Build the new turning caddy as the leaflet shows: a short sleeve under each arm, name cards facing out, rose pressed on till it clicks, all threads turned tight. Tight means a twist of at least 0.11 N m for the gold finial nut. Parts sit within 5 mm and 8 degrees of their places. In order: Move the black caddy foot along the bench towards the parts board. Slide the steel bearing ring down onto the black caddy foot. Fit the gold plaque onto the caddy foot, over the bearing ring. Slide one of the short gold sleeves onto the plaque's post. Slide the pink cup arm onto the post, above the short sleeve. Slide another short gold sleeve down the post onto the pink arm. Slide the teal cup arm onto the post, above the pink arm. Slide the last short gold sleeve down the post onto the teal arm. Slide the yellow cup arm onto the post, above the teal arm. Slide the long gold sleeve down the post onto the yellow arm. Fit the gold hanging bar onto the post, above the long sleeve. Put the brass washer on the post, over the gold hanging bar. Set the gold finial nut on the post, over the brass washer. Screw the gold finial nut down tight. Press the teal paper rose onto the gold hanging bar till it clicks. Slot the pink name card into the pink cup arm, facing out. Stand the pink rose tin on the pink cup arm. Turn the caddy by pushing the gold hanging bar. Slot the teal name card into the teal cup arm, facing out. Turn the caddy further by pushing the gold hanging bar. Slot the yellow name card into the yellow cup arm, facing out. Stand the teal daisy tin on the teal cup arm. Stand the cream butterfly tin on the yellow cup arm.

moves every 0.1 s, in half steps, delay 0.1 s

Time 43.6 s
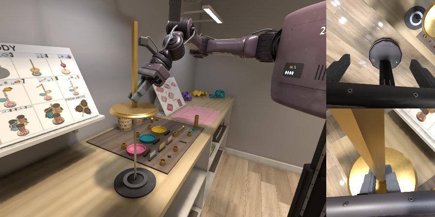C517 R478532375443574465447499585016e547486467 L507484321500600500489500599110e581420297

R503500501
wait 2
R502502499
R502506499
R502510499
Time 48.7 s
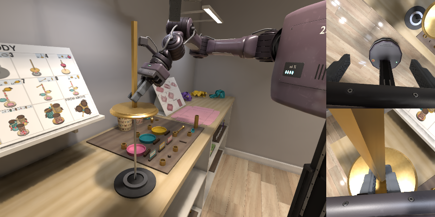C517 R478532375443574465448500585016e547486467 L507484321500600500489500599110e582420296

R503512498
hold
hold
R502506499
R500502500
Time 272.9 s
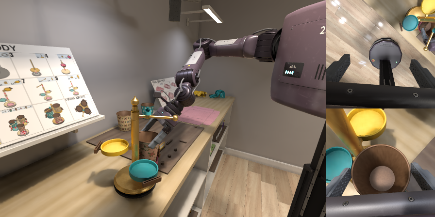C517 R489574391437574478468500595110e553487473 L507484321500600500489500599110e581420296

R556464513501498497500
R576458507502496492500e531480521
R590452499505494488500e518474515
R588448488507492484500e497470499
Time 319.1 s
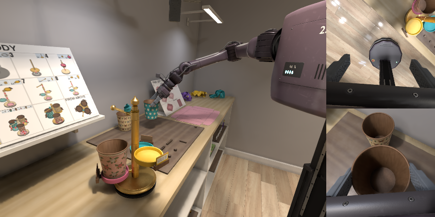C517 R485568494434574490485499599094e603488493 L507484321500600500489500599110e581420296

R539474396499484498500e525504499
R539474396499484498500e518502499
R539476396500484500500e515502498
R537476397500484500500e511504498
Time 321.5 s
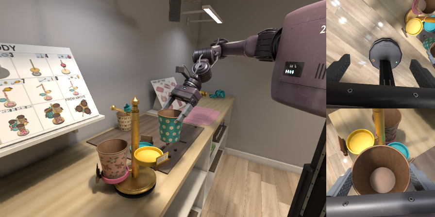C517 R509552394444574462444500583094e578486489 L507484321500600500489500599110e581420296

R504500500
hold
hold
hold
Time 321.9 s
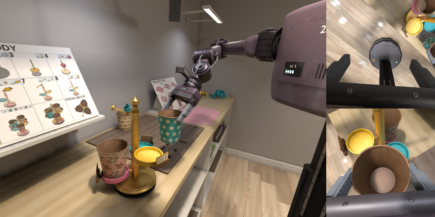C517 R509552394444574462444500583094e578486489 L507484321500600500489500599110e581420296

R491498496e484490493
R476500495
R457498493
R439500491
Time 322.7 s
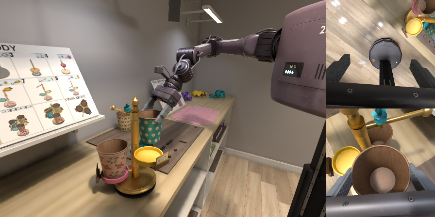C517 R488553392445575463444500583094e565484482 L507484321500600500489500599110e581420296

R474522495
R493534500
R500534500
R503526498
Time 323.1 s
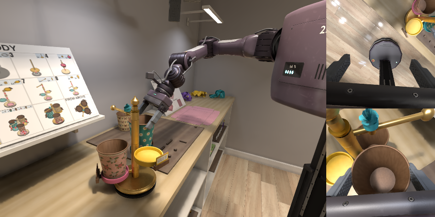C517 R482560392445575463444499583094e560485479 L507484321500600500489500599110e581420296

R505520497
R503514498
R502506499
hold
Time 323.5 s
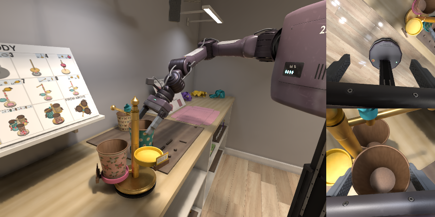C517 R482564392444574463444499583094e559487479 L507484321500600500489500599110e581420296

hold
hold
R502502499502500499516
hold
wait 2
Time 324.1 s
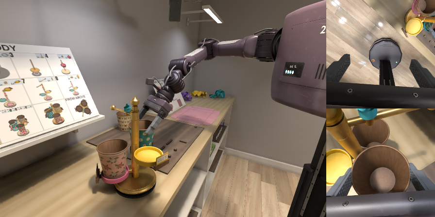C517 R482564392444574463444500583094e559487479 L507484321500600500489500599110e581420296

hold
hold
R503496498
hold
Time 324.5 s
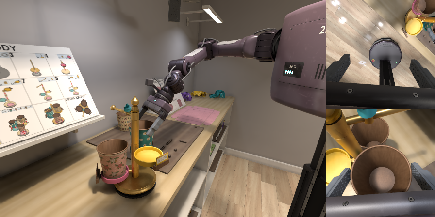C517 R482564392445575463444500583110e559487479 L507484321500600500489500599110e581420296

R507492500
R513486506e506490503
R523476516
R537460524
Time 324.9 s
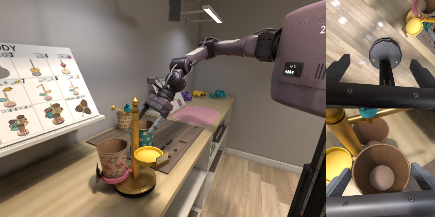C517 R484562393445575463444499583110e560486479 L507484321500600500489500599110e581420296

R541454543500502500500
R535456560500506500500
R515472577500510500500
R489494588500514500500
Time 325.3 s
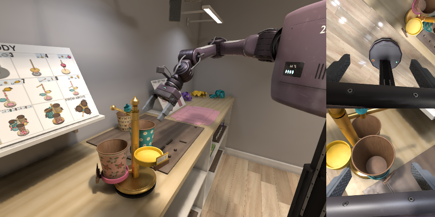C517 R491553405443574465447499585110e574485487 L507484321500600500489500599110e581420296

R466512592500516500500
R453524590500516500500
R449528590500516500500
R451528591500518500500
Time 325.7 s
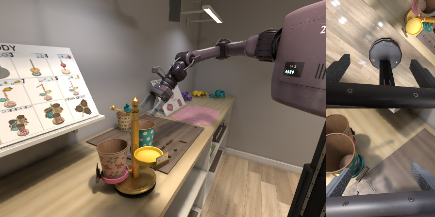C517 R483557425440574472457500590110e583486490 L507484321500600500489500599110e581420296

R453526590500518500500
R453526590501518502500
R450526589501518502500
R450528589500518500500e469500490
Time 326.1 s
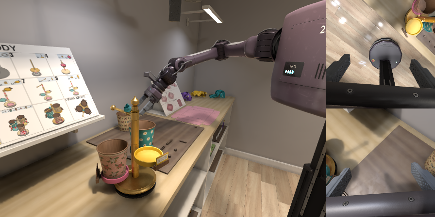C517 R473563444437574479468500595110e582487490 L507484321500600500489500599110e581420295

R450526589500518500500e463498489
R452526588503518501500
R453524590503518501500
R453526590500518500500
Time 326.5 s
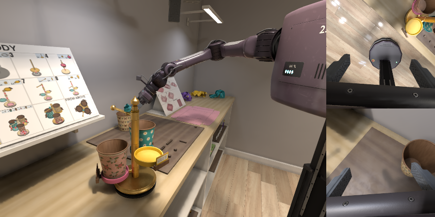C517 R460570467434575489483500599110e575487488 L507484321500600500489500599110e581420295

R456524584501516502500
R463520571501514502500
R471514554500512500500
R482508533500508500500
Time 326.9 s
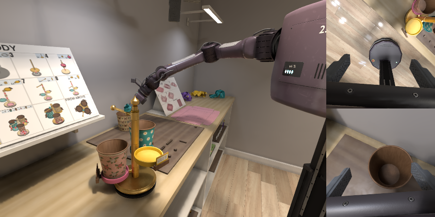C517 R451575483433574496494500600110e566490483 L507484321500600500489500599110e581420295

R493502516
R501498506
hold
hold
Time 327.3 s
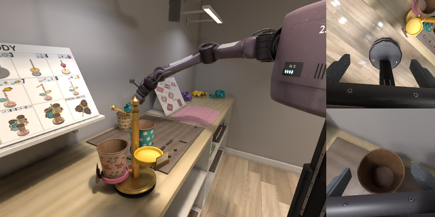C517 R448577488433575498497500600110e563492481 L507484321500600500489500599110e581420295

hold
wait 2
R502496496
R502496496
hold
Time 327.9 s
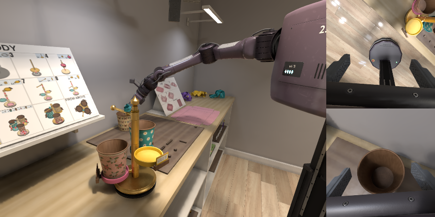C517 R448577488433575498497500600110e563492481 L507484321500600500489500599110e581420295

hold
R499506498
R495516496501502502500
R494528497
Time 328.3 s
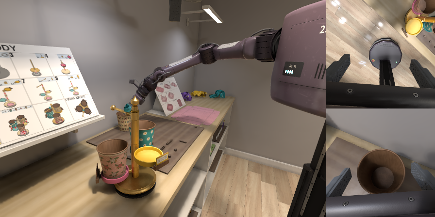C517 R447578488433574498497500600110e562492480 L507484321500600500489500599110e581420295

R495534499
R494530497
R496520498
R502508499
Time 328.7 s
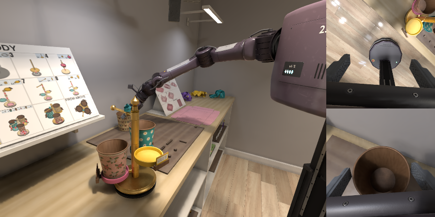C517 R445585488433574499498500600110e558496477 L507484321500600500489500599110e581420295

R503500498500500500500
hold
hold
R503496498500500500460
R503496498500500500460
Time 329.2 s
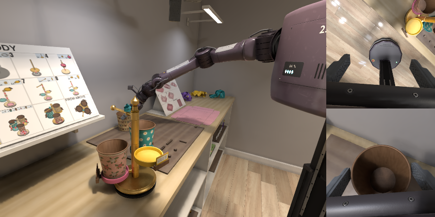C517 R445586488433574499498500600110e558497476 L507484321500600500489500599110e581420295

R503496498500500500460
hold
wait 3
R503498498500500500460
R503498498500500500460
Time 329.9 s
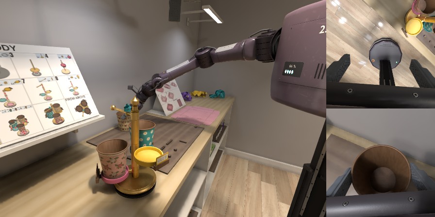C517 R445586488433574499498500600099e558497476 L507484321500600500489500599110e581420295

R503498498500500500490
R503496498502500499490
R503486498502500499490
R503470498
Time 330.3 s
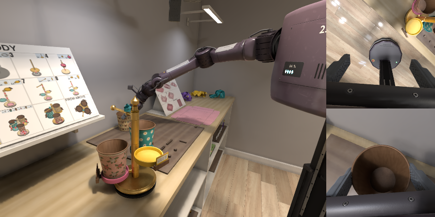C517 R445586488434575499498500600095e558497476 L507484321500600500489500599110e581420295

R502444496e505472509
R503422494e512460512
R510406485
R517398474500498500500
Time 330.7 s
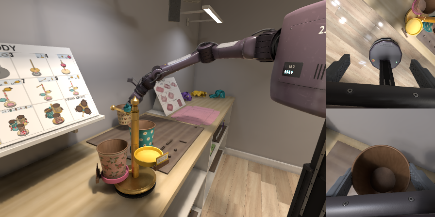C517 R445573487433575499498499600095e561491479 L507484321500600500489500599110e581420295

R525400460500496500500
R531408447500496500500
R538422431498496501500
R545438418500494500500
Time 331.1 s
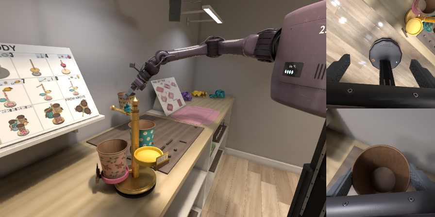C517 R451552478433574498496499600095e570484485 L507484321500600500489500599110e581420295

R550452411500492500500
R551462405500492500500
R553468404500494500500
R555470403499494498500
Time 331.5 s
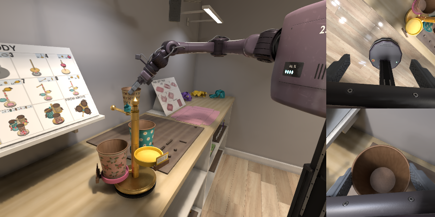C517 R462542458433574494491499600095e578483489 L507484321500600500489500599110e581420295

R555472403499492498500
R553472404500492500500
R553470404500494500500e484488493
R554470401500494500500e478480490
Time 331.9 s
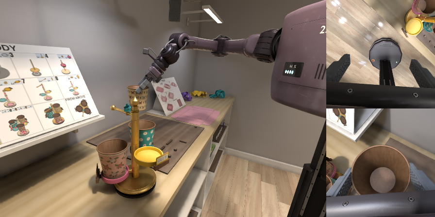C517 R473536437434574491486499599095e580483489 L507484321500600500489500599110e581420296

R555472403500494500500
R556472405500494500500
R553472404499492498500
R553472404499492498500
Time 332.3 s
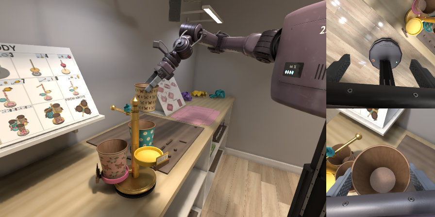C517 R484531419434574488482499598095e574478487 L507484321500600500489500599110e581420296

R556472405500494500500
R556470405500494500500e437458451
R553470404500492500500e438448441
R555472403500492500500e441438430
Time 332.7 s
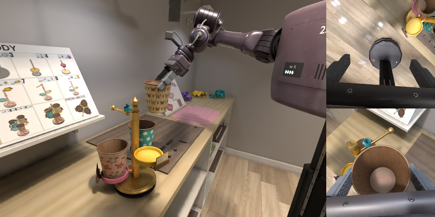C517 R497524395435574484476500597095e562471479 L507484321500600500489500599110e581420296

R556474402500494500500e451416420
R556476405500494500500e469400407
R554490406500494500500e476410400
R552510411500494500500e480426394
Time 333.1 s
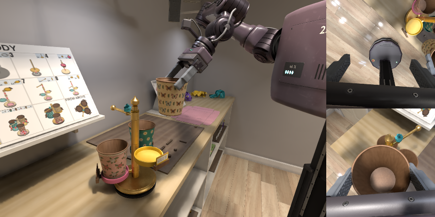C517 R508519374436574481471499596095e552452461 L507484321500600500489500599110e581420296

R543540426500494500500e472460401
R532566444e459500415
R520578470499498498500e460526435
R511576487e466532457
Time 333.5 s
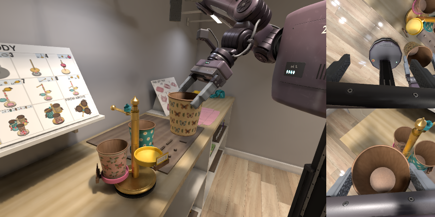C517 R516528360436574479468499595095e545443438 L507484320500600500489500599110e581420296

R507554496498498501500
R505530501
R505512501
hold
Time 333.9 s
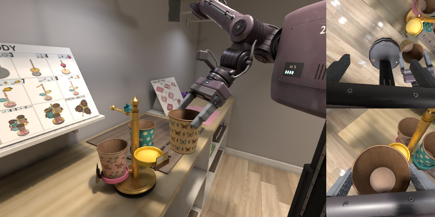C517 R517541359436574478467500595095e540448431 L507484321500600500489500599110e581420296

hold
hold
hold
hold
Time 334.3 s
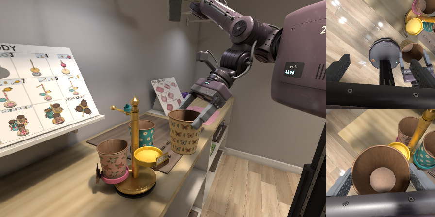C517 R517541359437574478467500594095e540449431 L507484321500600500489500599110e581420296

hold
hold
R504498502
hold
hold
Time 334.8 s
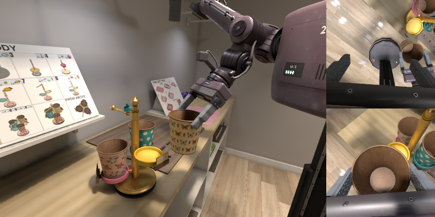C517 R517541359437574478467500594095e540449431 L507484321500600500489500599110e581420296

hold
R492500502
R480500505
R459500510
R440500512
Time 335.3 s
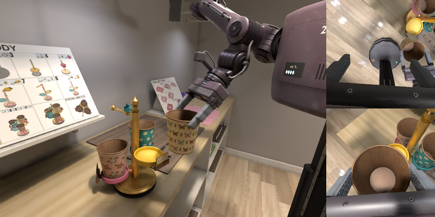C517 R515541359436574478467500594095e540450433 L507484321500600500489500599110e581420296

R426502516
R424502517e503518537
R435504515500500500500e504512526
R450508510
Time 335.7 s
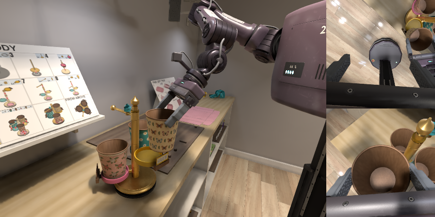C517 R499542363437574478467500595095e540454443 L507484321500600500489500599110e581420296

R474524504
R492536502
R500534500
R503526498
